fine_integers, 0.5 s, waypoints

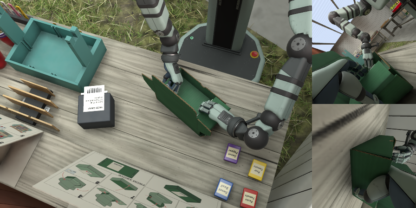R 498 -93 21, 64 -34 -69, 41 91 -7, 15, tips 13 24 103, 19 51 105, 5 53 105, -10 40 52. L 545 93 73, -18 -45 -87, 31 82 -49, 69, tips 13 11 103, 18 -71 105, 4 -70 105, -11 -70 102. Base. Camera 920 149 1111, -30 -22 -93, -36 93 -10
49785,-9257,2059,4564,23033,-2949,1516,1323,2424,10349,1898,5092,10543,489,5308,10524,-968,4020,5203,54491,9270,7289,-5284,-29030,7504,6854,1271,1095,10310,1764,-7072,10546,357,-6965,10524,-1070,-6967,10245,0,0,0

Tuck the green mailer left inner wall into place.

49795,-9395,1376,4486,22681,-3038,36,1307,2971,10258,1905,5094,10564,417,5376,10541,-936,3941,5122,54393,9301,6393,-6139,-29539,5397,5554,1288,41,10624,1761,-6470,10550,355,-6798,10521,-1068,-6424,10246,6,-4,-1
